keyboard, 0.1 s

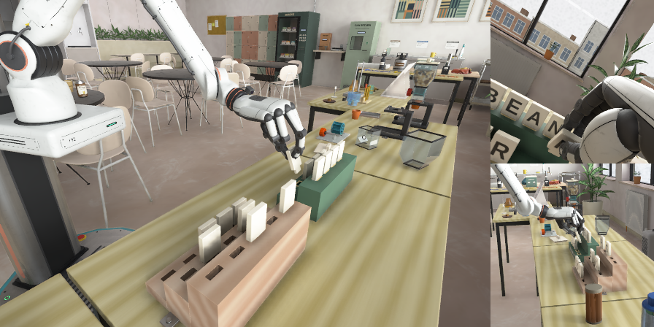R 131 267 647, 46 86 -23, 65 -50 -57, 6, tips 21 50 176, 33 77 178, 8 79 176, -14 60 80, -31 60 72. Base. Camera 418, 1 43 90, 100 -2 0

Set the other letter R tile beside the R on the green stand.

> d5 f9 w10 x6
